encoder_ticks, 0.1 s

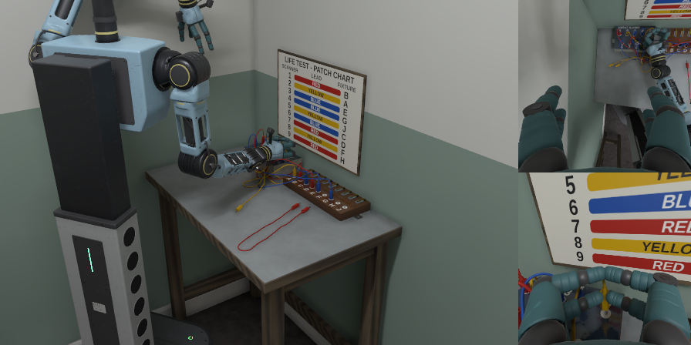R joints -2 -2 10 77 34 16 56, 582 -353 115, 94 -33 -3, -33 -95 0, 0, tips 19 -5 107, 19 5 108, -19 9 110, -19 -9 110. L joints 155 -7 -126 80 -32 71 -63, 445 -61 500, 29 2 -96, -51 -84 -17, 112, tips 19 66 131, 19 -66 131, -19 -66 131, -19 66 131. Torso joints 795. Base. Camera -1132 -926 853, 84 34 -43, 37 -93 -2
2029,2029,2162,2923,2437,2232,2684,0,19,-5,107,19,5,108,-19,9,110,-19,-9,110,3809,1973,612,2963,1687,2858,1326,112,19,66,131,19,-66,131,-19,-66,131,-19,66,131,795,0,0,2048

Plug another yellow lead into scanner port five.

2034,2039,2153,2900,2437,2249,2695,0,19,3,101,19,-7,98,-19,-7,96,-19,7,96,3808,1973,611,2962,1687,2858,1326,112,19,66,131,19,-66,131,-19,-66,131,-19,66,131,795,0,0,2048
